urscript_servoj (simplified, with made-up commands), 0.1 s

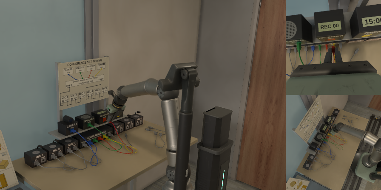R joints 9 9 -1 101 7 40 -13, 594 -80 143, 50 -1 -87, -2 -100 0, 9. Torso joints 213. Base. Camera -650 1101 806, 62 -73 -28, -76 -65 4
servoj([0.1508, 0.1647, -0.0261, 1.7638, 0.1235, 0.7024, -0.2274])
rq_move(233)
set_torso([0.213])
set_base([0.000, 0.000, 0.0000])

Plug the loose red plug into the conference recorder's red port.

servoj([0.1564, 0.1679, -0.0196, 1.7539, 0.1383, 0.7091, -0.2551])
rq_move(255)
set_base([0.000, 0.000, -0.0001])
